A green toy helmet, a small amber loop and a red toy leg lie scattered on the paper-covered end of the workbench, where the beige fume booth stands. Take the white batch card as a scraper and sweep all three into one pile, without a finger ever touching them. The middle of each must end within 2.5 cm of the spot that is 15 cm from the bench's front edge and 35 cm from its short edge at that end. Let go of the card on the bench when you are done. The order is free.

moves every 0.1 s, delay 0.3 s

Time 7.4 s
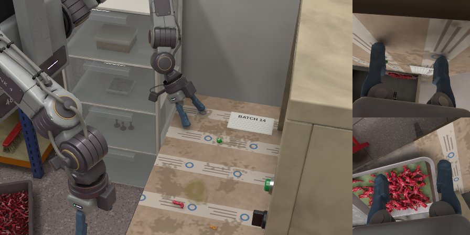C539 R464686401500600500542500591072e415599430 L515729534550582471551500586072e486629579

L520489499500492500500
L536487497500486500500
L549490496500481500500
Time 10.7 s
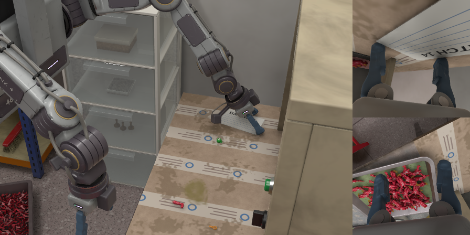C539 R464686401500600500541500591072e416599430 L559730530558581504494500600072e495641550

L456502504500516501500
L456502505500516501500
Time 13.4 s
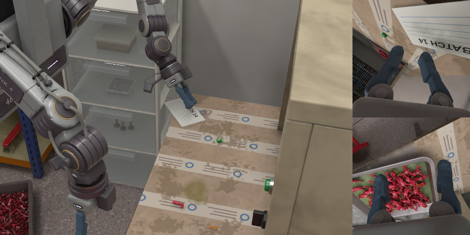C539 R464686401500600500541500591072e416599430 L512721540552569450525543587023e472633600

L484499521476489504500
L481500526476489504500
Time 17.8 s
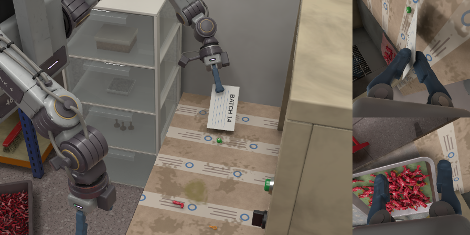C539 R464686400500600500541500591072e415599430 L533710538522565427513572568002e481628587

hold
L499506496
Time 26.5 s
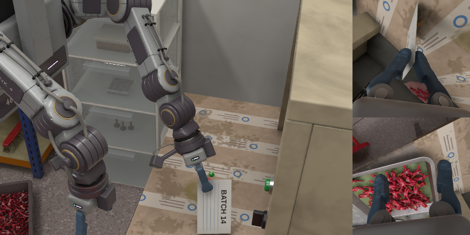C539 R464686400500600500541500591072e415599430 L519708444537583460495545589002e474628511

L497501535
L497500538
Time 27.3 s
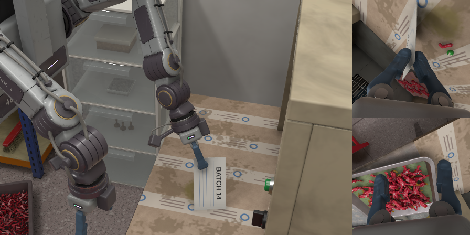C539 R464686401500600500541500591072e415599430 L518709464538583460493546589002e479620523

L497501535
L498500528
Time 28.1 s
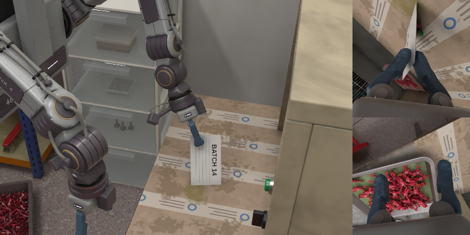C539 R464686401500600500542500591072e415599430 L516709483538584460493545589002e481613537

hold
L500493501497500500500
L501487504493501499500
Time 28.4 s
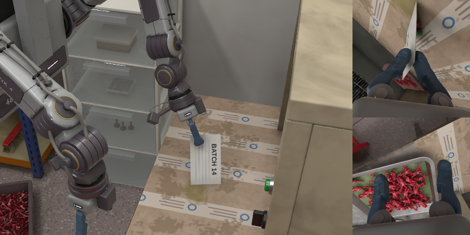C539 R464686401500600500542500591072e415599430 L516709483538584460493545589002e481613538

L502484515489502499500
L504486528485503499500
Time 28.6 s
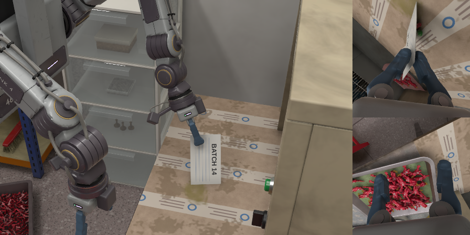C539 R464686401500600500541500591072e415599430 L516709483538584460493545589002e481613538

L504493543484503499500
L505501554483503500500
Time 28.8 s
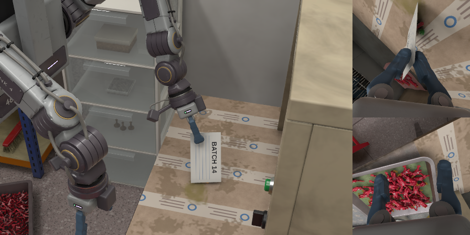C539 R464686400500600500541500591072e415599430 L516706484538582457494549587002e481612540

L505510559483503500500
L505518558483503500500
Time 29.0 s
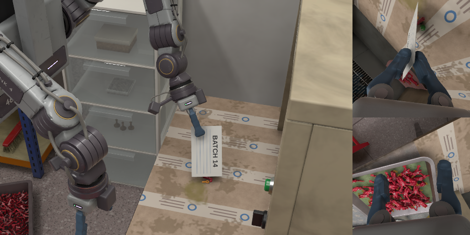C539 R464686400500600500541500591072e415599430 L517704488538578450496555583002e482612546

L504529547485502499500
L503537533488502499500
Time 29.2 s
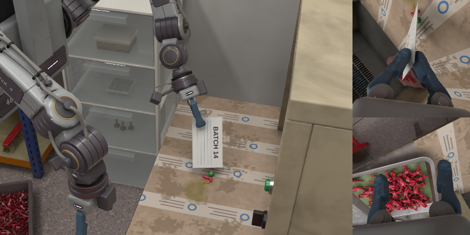C539 R464686401500600500541500591072e415599430 L518704497537573443497562578002e483613558

L502537520491501499500
L502531512
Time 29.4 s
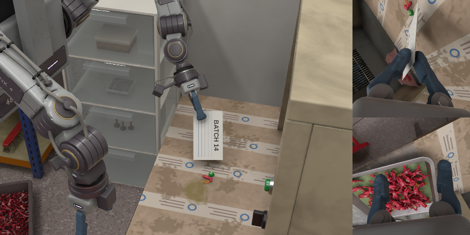C539 R464686401500600500541500591072e415599430 L518707506536568436498569572002e484618571

L501519507497500500500
hold
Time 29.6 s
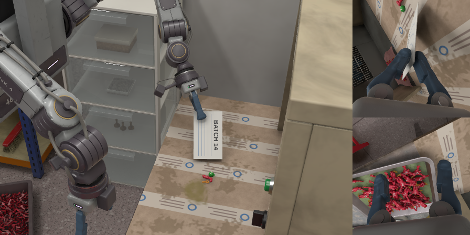C539 R464686401500600500541500591072e415599430 L519711510536564432499573568002e485626578

L500504501
hold
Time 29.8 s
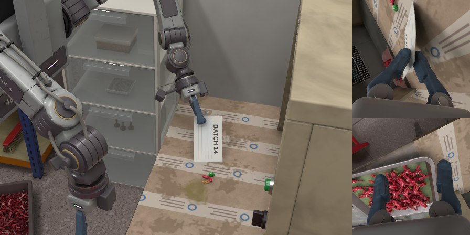C539 R464686401500600500542500591072e415599430 L519718512536561429500576565002e487632581

hold
hold
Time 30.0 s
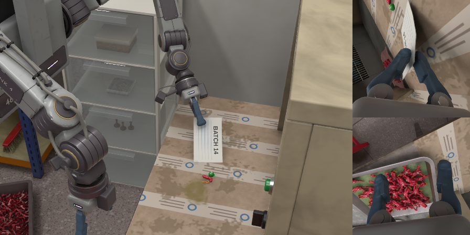C539 R464686401500600500541500591072e415599430 L519719513536560429499576565002e487634581

hold
hold
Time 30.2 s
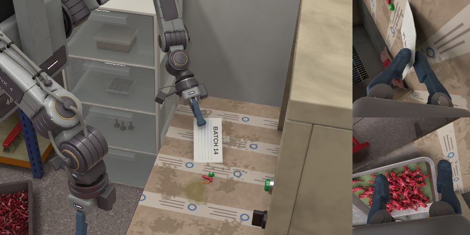C539 R464686401500600500541500591072e415599430 L519719513536560429499576564002e487634581

L500501501500500500540
L500502501500500500540
L500502502500500500540
L500503502500500500540
L500503503500500500540
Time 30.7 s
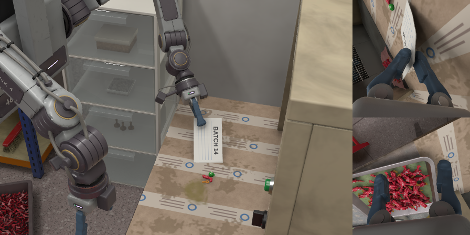C539 R464686401500600500541500591072e415599430 L519719513536560429499576565002e487634581

L500503504500500500540
L500500510500500500538
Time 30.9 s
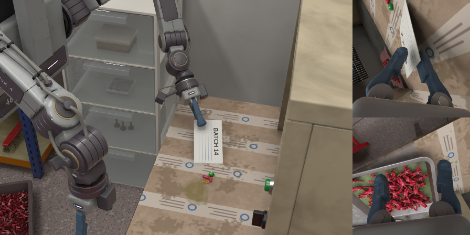C539 R464686401500600500541500591072e415599430 L519720513536561429499576565016e487635581

L500496516
L500484523
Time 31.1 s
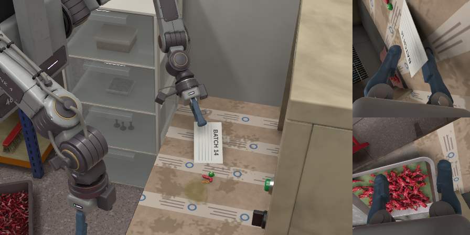C539 R464686401500600500541500591072e415599430 L519720514536561429499576565034e487635581

L499470527
L500456527
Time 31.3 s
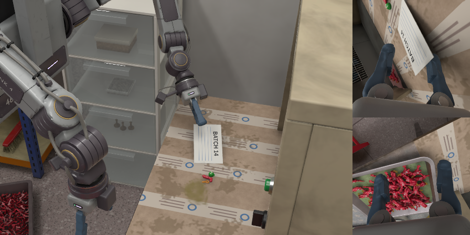C539 R464686400500600500541500591072e415599430 L519720515536561429499576565052e487635582

L500449524
L500454520
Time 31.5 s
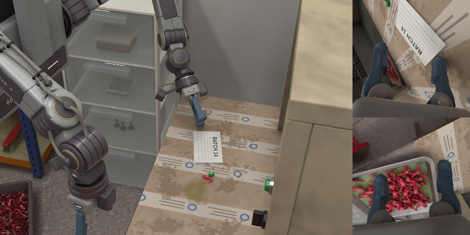C539 R464686400500600500541500591072e415599430 L519719518536560429499576565070e485634584

L500463515
L500477509
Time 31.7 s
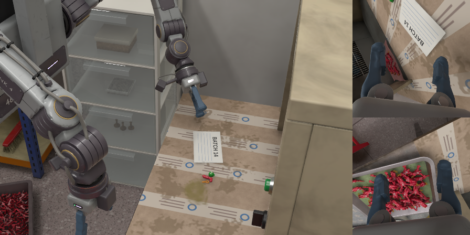C539 R464686401500600500541500591072e415599430 L519715521536560429500576565072e481629588

hold
hold
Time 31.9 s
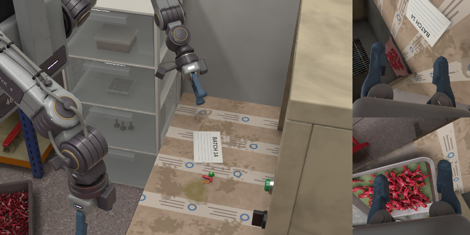C539 R464686401500600500541500591072e415599430 L519705526536560429500576565072e476622591

hold
hold
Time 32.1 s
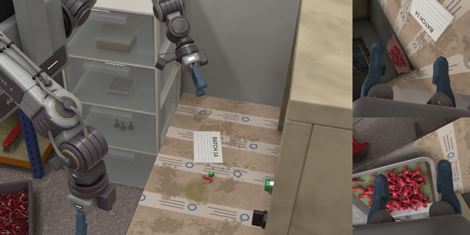C539 R464686401500600500541500591072e415599430 L519700528536561429499576565072e472619591

hold
hold
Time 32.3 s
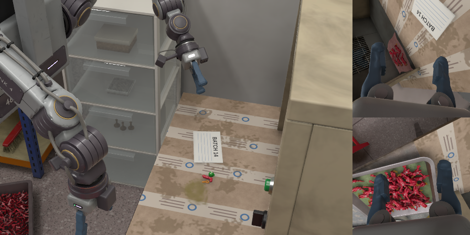C539 R464686401500600500542500591072e415599430 L519699528536561429499576565072e472618591

hold
hold
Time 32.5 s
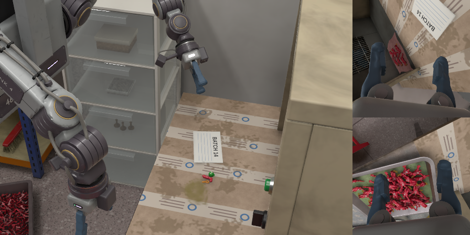C539 R464686401500600500542500591072e415599430 L519699528536561429499576565072e472618591

hold
hold
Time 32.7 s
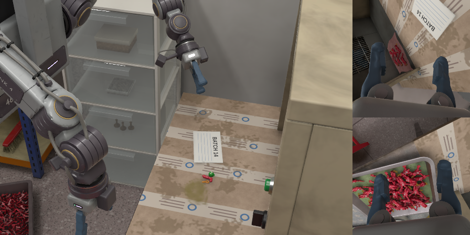C539 R464686401500600500541500591072e415599430 L519699528536561429499576565072e472618591

hold
hold
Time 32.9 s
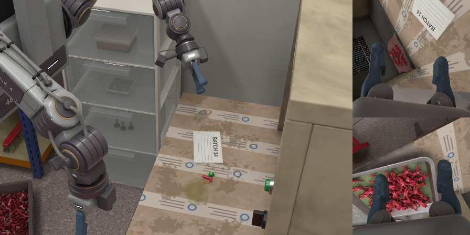C539 R464686401500600500541500591072e415599430 L519699528536561429499576565072e472618591

hold
hold
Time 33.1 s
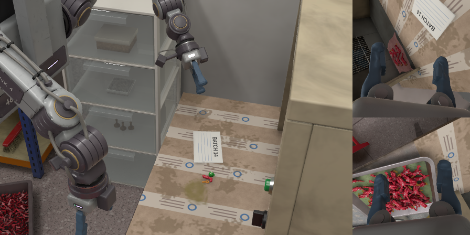C539 R464686401500600500541500591072e415599430 L519699528536561429499576565072e472618591

done
